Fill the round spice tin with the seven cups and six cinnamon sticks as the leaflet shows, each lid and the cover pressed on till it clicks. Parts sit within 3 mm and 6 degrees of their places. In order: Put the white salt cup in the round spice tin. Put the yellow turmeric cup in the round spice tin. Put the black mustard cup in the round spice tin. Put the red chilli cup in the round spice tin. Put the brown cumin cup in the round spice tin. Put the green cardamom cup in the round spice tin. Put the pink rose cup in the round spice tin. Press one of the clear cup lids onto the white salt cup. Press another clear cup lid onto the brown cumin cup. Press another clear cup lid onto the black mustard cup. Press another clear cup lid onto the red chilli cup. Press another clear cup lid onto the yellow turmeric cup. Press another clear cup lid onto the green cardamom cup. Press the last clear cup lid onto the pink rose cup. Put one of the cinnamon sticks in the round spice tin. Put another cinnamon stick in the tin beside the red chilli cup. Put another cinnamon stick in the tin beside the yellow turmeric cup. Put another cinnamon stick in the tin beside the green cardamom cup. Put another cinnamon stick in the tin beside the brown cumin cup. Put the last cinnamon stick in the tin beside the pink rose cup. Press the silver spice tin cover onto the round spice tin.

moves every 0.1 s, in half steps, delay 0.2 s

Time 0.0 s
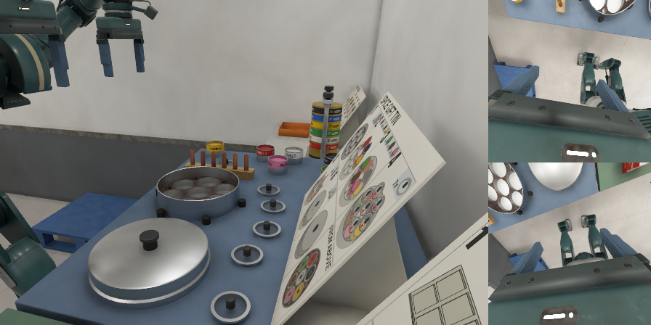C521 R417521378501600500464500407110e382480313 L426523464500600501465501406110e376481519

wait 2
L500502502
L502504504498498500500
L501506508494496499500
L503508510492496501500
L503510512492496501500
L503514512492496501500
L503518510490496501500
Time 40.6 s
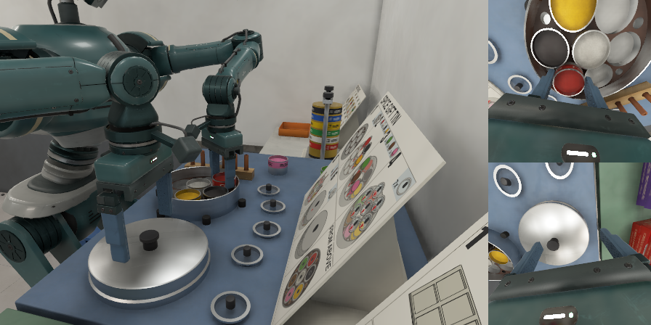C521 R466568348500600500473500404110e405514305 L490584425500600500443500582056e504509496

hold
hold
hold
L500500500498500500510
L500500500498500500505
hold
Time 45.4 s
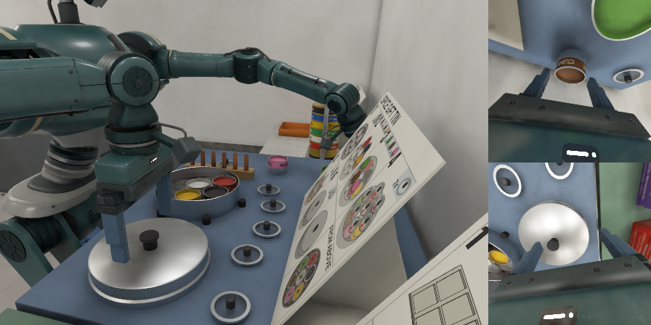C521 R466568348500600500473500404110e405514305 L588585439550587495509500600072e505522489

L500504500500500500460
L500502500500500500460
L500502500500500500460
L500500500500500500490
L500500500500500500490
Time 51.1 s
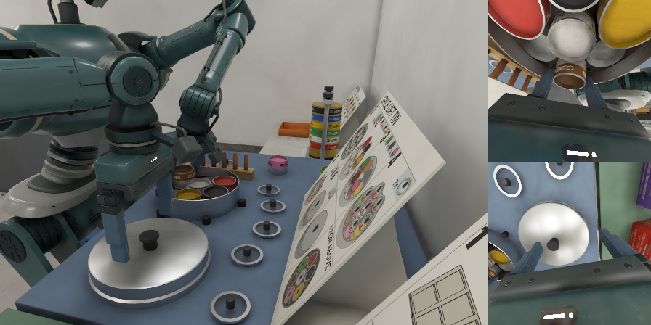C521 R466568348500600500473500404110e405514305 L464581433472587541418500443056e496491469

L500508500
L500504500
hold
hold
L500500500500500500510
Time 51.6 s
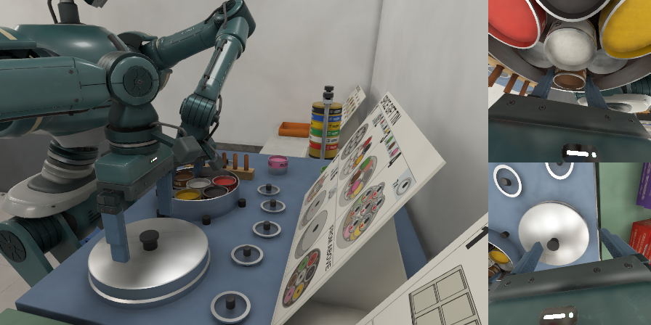C521 R466568348500600500473500404110e405514305 L464584433472587541418500443056e496492469

L500500500500500500504
hold
hold
L500498498
L500486500
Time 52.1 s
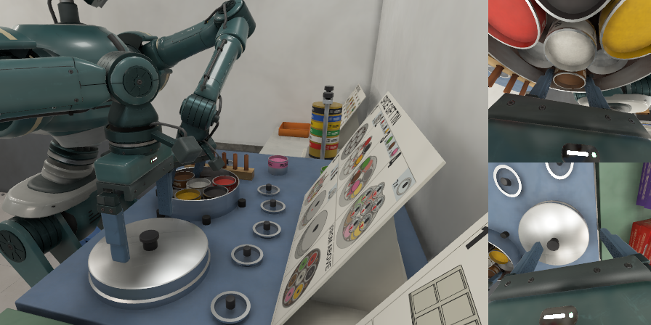C521 R466568348500600500473500404110e405514305 L464585433472587541418500443060e496492469

L502474500
L508468501498500500500
L518466504496502498500
L545472507493504495500
L573482511489504493512e503482545
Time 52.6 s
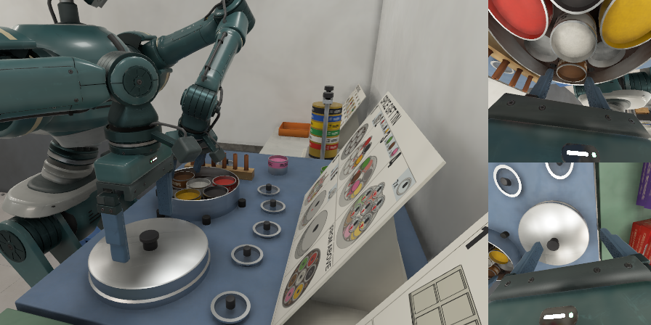C521 R466568348500600500473500404110e405514305 L466578433473588539418500443060e495488472

L595490515487504490500e504488549
L605492516487506490500e508498553
L609496517487506492500e508506549
L609498515487506492500e507508543
L609498517487506490500e508510537
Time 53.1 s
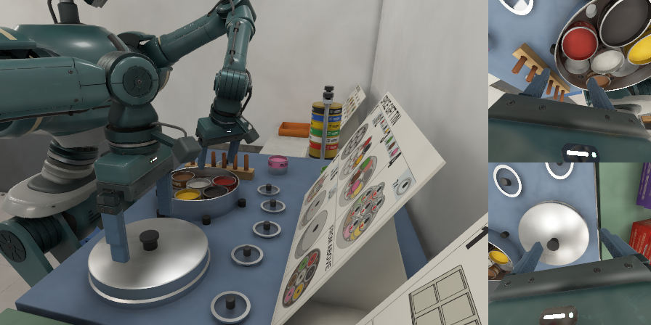C521 R466568348500600500473500404110e405514305 L490575437481593530415499447072e497486486

L609500517487506490500e508514535
L611502517487506490500e510522531
L609502515487506490500e514538534
L607500514487506492500
L611502515487504492500
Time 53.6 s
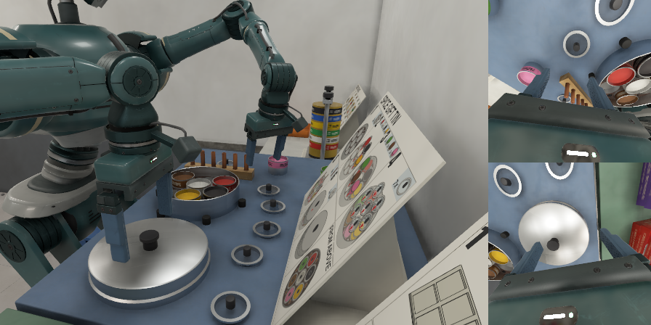C521 R466568348500600500473500404110e405514305 L520575442489598519412500452072e500492496

L611502515487504490500
L607504514485506490500
L603506514485506492500e509530491
L591510513487506492500
L568510508489504493500
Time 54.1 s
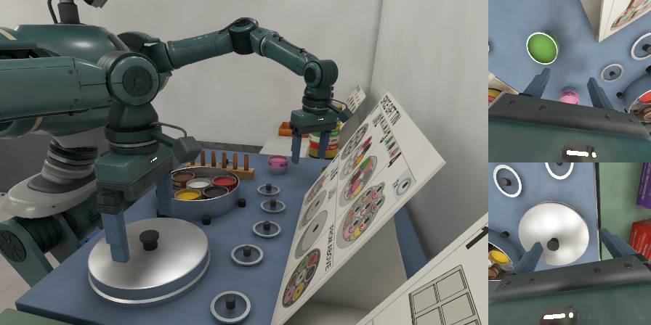C521 R466568348500600500473500404110e405514305 L549576447496600507410499456072e503502497

L540510503491502493500
L518506500495502495500
hold
L500500498
hold
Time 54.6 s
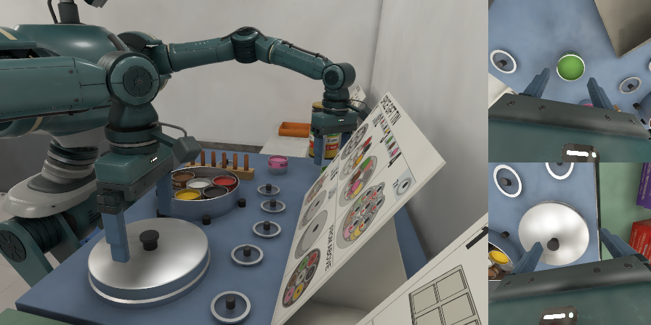C521 R466568348500600500473500404110e405514305 L559578448500600500409500458072e504506496

L500502498
L500508496
L500516496
L500522496
L500526498
L500528500
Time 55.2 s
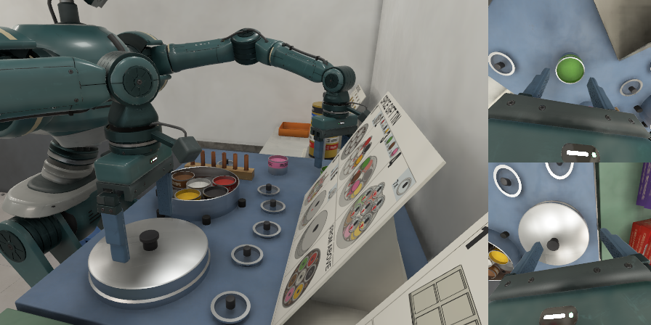C521 R466568348500600500473500404110e405514305 L559581448500600500409500458072e504508495

L500524500
L500516500
L500508500500500500460
L500504500500500500460
L500502500500500500460
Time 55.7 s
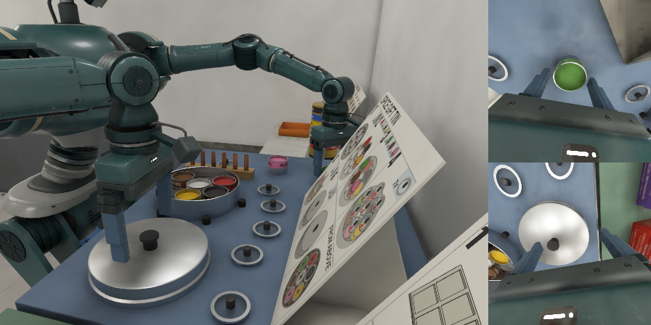C521 R466568348500600500473500404110e405514305 L559587448500600500409500458068e505511495

L500502500500500500460
L500500500500500500490
L500500500500500500490
L500498500500500500490
L498488500500504500500
L494472499500508500500e497480506
L474458497500514500500e494462517
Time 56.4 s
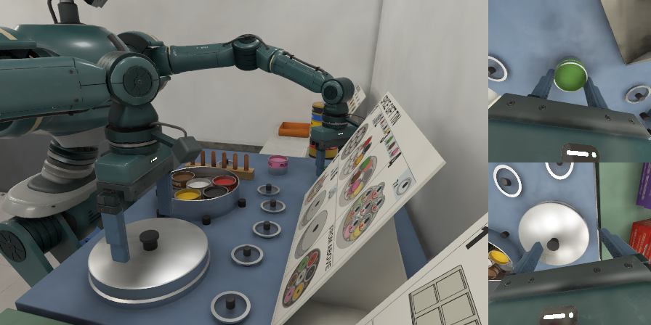C521 R466568348500600500473500404110e405514305 L559587448500600500409500458056e505511495

L450452494500518500500
L424454493500522500500
L404462491500524502500
L394472490500524502500e481456540
L391480489500522502500
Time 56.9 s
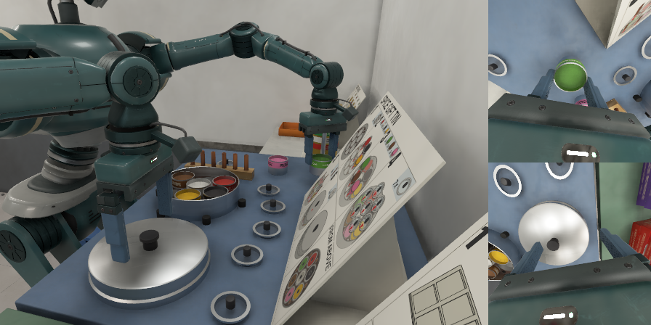C521 R466568348500600500473500404110e405514305 L547575446501600500404501473056e501500505

L387486489500522502500
L387490489502524502500
L389494487502524502500e489476509
L389494487500524502500e490474501
L387496487500524502500e493478495
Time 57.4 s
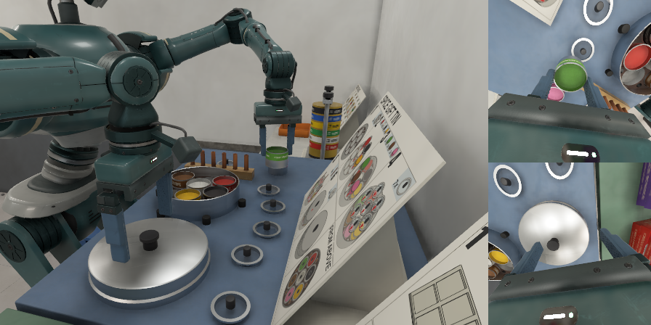C521 R466568348500600500473500404110e405514305 L517571443501600500400501495056e497491511

L389496487500524502500e494480485
L395500488500522502500
L404504491500522502500
L430506492500520502500
L458508495500516502500
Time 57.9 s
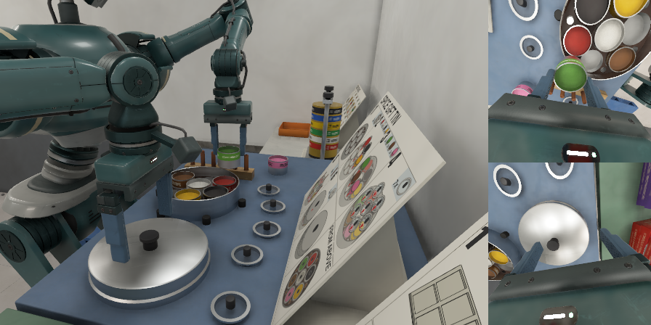C521 R466568348500600500473500404110e405514305 L488570439500600500401500517056e496486508

L482506498
L494504499500502500500
hold
hold
L502512500
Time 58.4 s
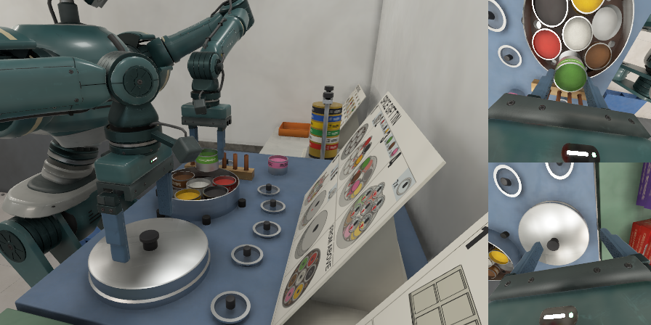C521 R466568348500600500473500404110e405514305 L480571438500600500403500526056e497486505

L502524498
L500534498e508510485
L500538500e508512485
L500536500e508516487
L500528500e507514491
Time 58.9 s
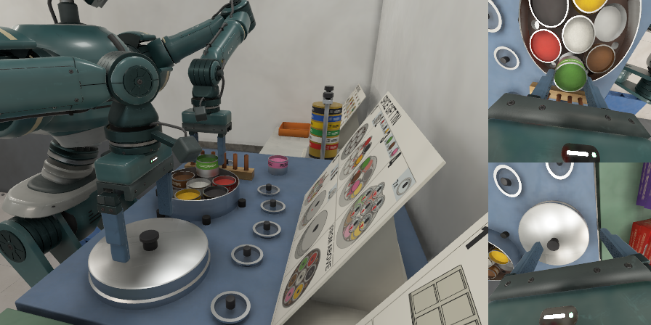C521 R466568348500600500473500404110e405514305 L480577438500600500403500526056e498489502

L500522500
L500518500
L500514500
L500510500
hold
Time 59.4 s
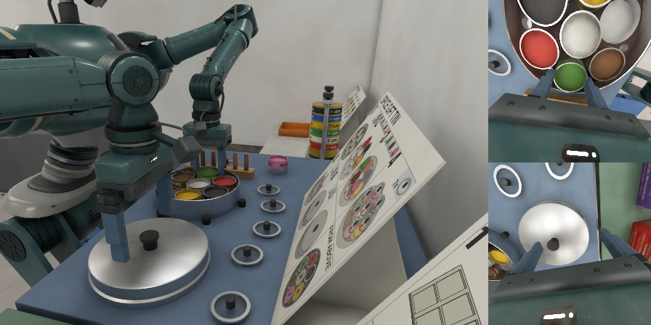C521 R466568348500600500473500404110e405514305 L480584438500600500403500526056e500492500

hold
hold
L500500500500500500510
L500500500500500500504
hold
hold
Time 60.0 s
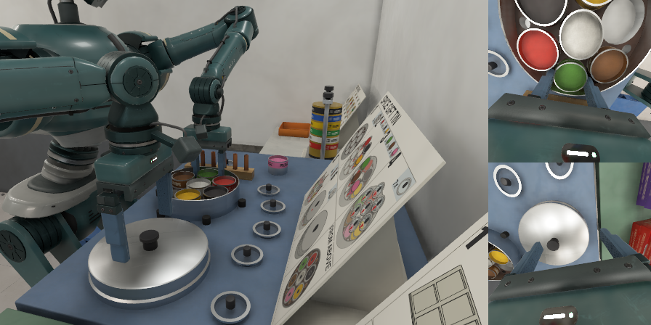C521 R466568348500600500473500404110e405514305 L480585438500600500403500526063e500493500

L500494500
L500482500
L504468500500498500500
L510458503500492500500
L530458505500482500500
